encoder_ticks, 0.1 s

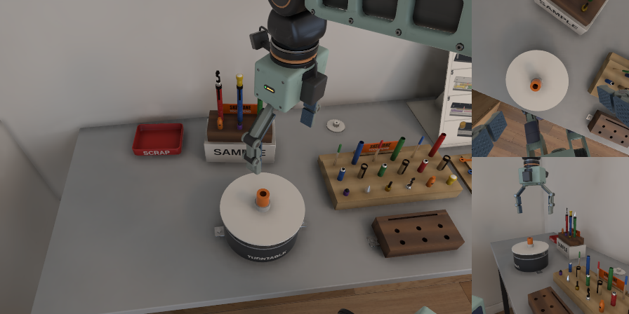R joints 15 4 2 99 0 77 -13, 425 -94 251, 0 0 -100, 0 -100 0, 138. Torso joints 242. Base. Camera 198 254 695, 46 -47 -76, -73 -69 -2
2217,2090,2066,3174,2046,2928,1897,138,242,0,0,2048

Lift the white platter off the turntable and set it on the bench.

2218,2090,2065,3175,2047,2927,1895,138,242,11,19,2051
